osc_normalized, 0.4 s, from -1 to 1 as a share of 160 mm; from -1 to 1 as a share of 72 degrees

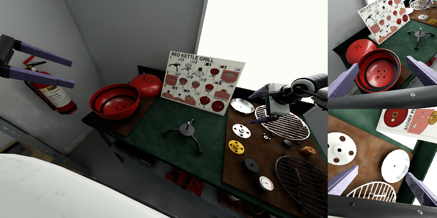R 678 -280 87, 47 6 -88, 87 12 48, 128. L 368 451 320, 64 -45 -62, -65 -75 -11, 128. Base. Camera 146 27 500, 66 23 -72, 33 -94 0

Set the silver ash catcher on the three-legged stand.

[0.068, -0.010, -0.130, 0.000, 0.000, 0.000, -0.37, 0.000, 0.000, 0.000, 0.000, 0.000, 0.000, -1.00, 0.000, 0.000, 0.000]
